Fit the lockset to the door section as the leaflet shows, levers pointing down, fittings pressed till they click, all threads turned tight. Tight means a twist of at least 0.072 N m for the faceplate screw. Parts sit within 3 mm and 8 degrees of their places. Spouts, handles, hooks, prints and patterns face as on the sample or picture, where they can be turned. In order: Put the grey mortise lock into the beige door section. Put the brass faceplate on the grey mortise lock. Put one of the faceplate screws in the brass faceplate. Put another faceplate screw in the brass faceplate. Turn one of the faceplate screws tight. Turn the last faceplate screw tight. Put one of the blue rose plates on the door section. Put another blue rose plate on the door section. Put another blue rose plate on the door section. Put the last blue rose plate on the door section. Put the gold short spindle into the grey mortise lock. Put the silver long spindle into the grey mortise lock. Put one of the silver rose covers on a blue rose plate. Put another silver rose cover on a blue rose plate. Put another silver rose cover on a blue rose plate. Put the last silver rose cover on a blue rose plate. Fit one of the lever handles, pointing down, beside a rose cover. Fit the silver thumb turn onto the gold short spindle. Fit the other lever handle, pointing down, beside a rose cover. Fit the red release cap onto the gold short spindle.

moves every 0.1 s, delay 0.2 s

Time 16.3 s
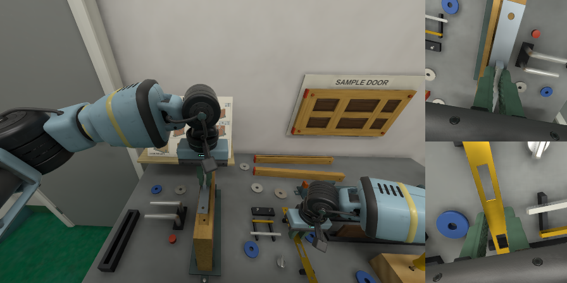C535 R573643313499600500400499503023e629558270 L495585319500600501400500506009e419540305 E502535

L499519500
L499513500
L499508500
L499505500
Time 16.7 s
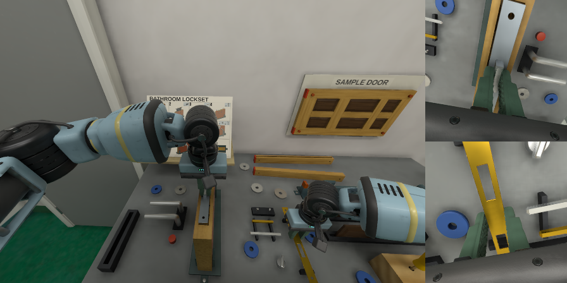C535 R572643313499600500400499503023e629558269 L495594319501600501400501505009e418544306 E502535

hold
hold
hold
L499501501
L500498501
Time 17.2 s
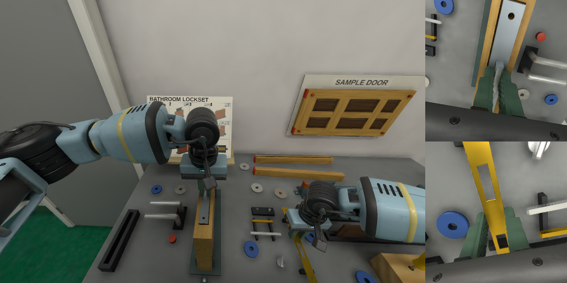C535 R573643313499600500400499503023e629558270 L495594319500600501400500505009e418545306 E502535

L500497501
hold
L500499501
L500502501
L500503501
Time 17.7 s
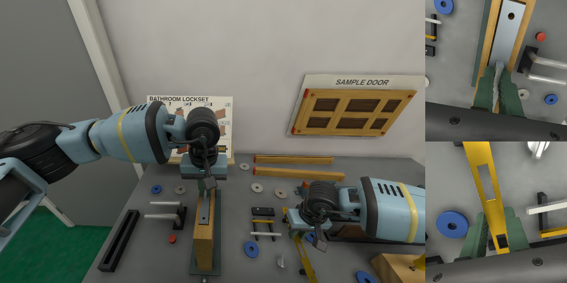C535 R573643313499600500400499503023e629558269 L495594319500600501400500505009e418545306 E502535

L500505501
hold
hold
L500501501
L500498501
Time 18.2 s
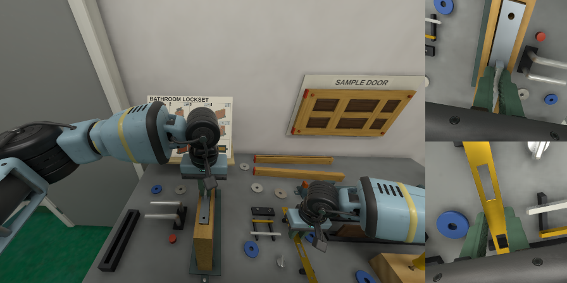C535 R573643313499600500400499503023e629558270 L495594319500600501400500506009e418545306 E502535

L500497501
hold
L500499501
L500502501
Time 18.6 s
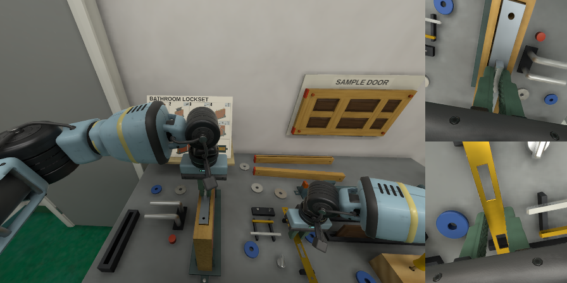C535 R573643313499600500400499503023e629558269 L495594319500600501400500506009e418545306 E502535

L500503501
L500505501
hold
hold
L500503501
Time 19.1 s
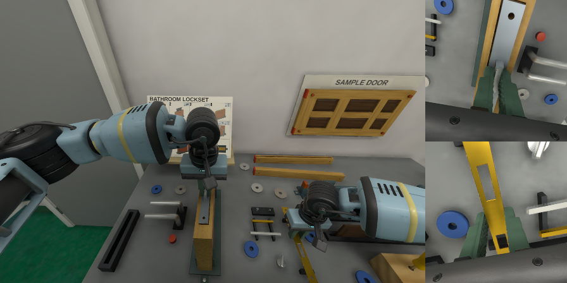C535 R573643313499600501400499503023e629558270 L495594319500600501400500506009e418545306 E502535

L501501501
hold
hold
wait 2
L501503501
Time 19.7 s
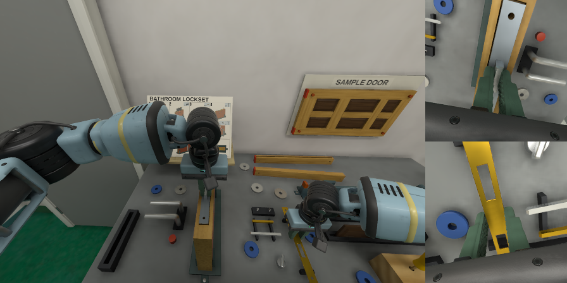C535 R573643313499600501400499503023e629558270 L495594319500600501400500505009e419545306 E502535

L501505501
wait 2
L501502500
L501500499
L501499499
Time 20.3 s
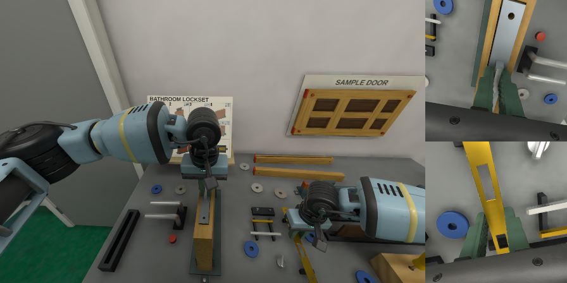C535 R573643313499600501400499503023e629558270 L495594319500600501400499505009e419545306 E502535

L501497499
L501498498
L501500498
L500501500
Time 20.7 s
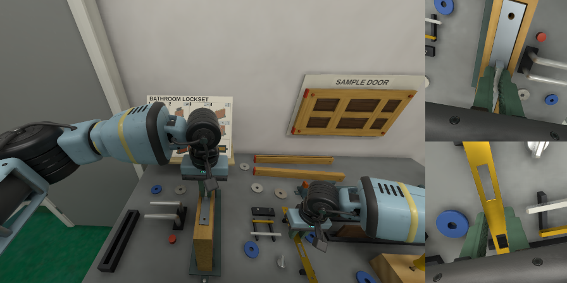C535 R573642313499600501400499503023e629558269 L496594319500600502400500506009e419545306 E502535

L500502501
L499501501
hold
L500500500
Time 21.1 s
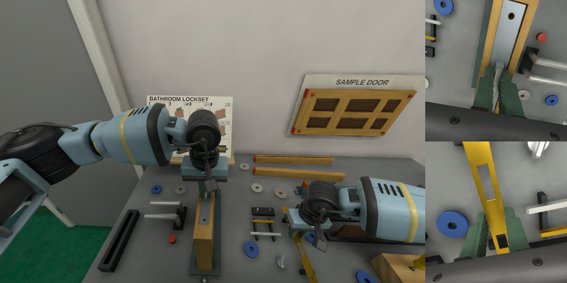C535 R573643313499600501400499503023e629558269 L495595319500600501400500506009e419545306 E502535

hold
L500502500500500500520
hold
hold
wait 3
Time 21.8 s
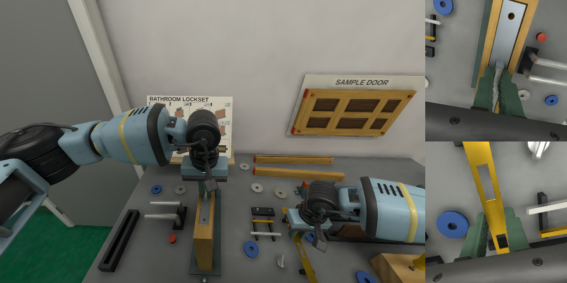C535 R573643313499600500400499503023e629558270 L495595319500600501400500505010e418545306 E502535

R499498500 L500498499
R494494501 L499487500500499500500
R488490503 L498475501500496500500
R481484505 L491470501499486500500e493481497
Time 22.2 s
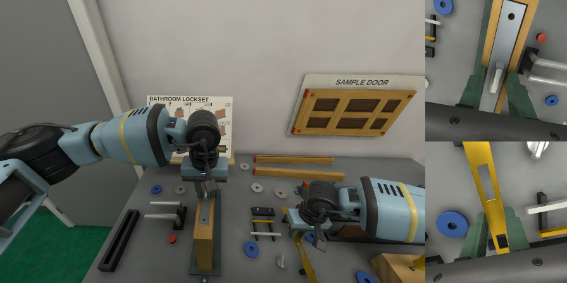C535 R572642313499600500400499504023e629558270 L495595319500600501400500505029e418546306 E502535

R476480506 L483471501497475499500e486483495
R473477507 L478473501496469499500e481486493
R472476508 L476473501496467499500
R471475508499500500500 L476475501495466500500
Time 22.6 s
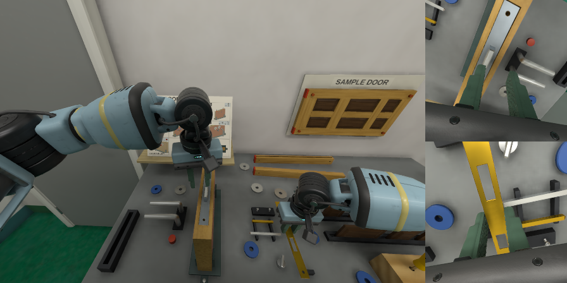C535 R563635315499600500400499503023e626556274 L490582319501600499402501479029e415539304 E502535

R471476507 L477477501494466501500
R471476508 L478478501494466501500
R471476507 L479478501495467501500
R471475507 L480480501495467502500
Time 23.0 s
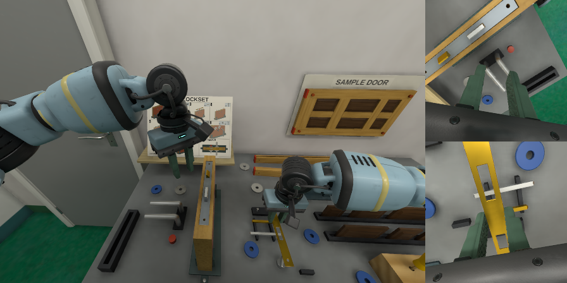C535 R549623319499600500400499503023e616551284 L479571320503600492430497429029e405533300 E502535

R471475508e477486516 L481481501494466503500e487487490
R471476508e476485516 L483483501494466503500e489487491
R471476507 L483483501494467503500e489488491
R471477507 L484485500494467504500
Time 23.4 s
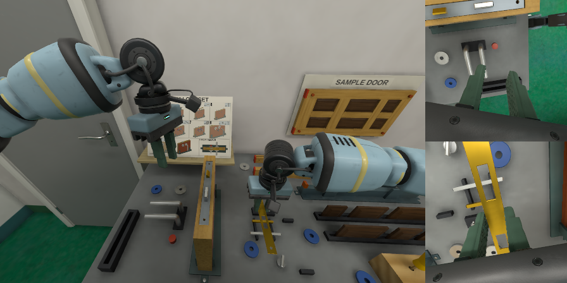C535 R537612322499600500400499503023e606546291 L471562320505599487473489404029e399528296 E502535

R471475508 L485484500494467505500
R471476507 L486486500494467505500
R472476507 L487488500494467505500
R473477507500500499500 L488488500494467506500
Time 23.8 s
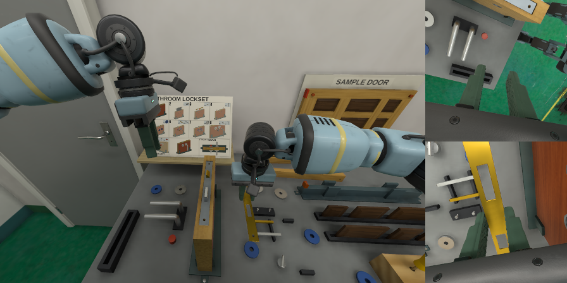C535 R526603324499600500400499503023e598542295 L465556320507598482517481403029e396524293 E502535

R475479507 L489489500494467506500
R478482506 L489490500494467507500e496488492
R482485505 L490491500493468507500
R487489503 L492491500494469507500
